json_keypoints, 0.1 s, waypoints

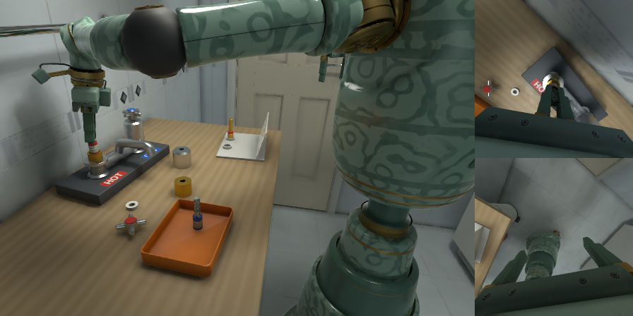R 415 -231 203, 0 0 -100, 0 -100 0, 110. L 439 605 138, 4 13 -99, 95 -31 0, 11. Base. Camera -266 698 409, 72 -53 -45, -58 -81 3
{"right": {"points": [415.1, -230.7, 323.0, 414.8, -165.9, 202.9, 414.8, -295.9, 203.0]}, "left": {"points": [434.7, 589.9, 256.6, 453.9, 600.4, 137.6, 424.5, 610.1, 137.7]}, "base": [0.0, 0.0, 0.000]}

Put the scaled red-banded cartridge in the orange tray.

{"right": {"points": [413.5, -231.9, 322.8, 413.3, -166.9, 202.8, 413.4, -296.9, 202.8]}, "left": {"points": [365.9, 573.0, 274.8, 380.5, 585.8, 156.0, 361.5, 591.9, 156.0]}, "base": [0.6, 0.6, 0.000]}
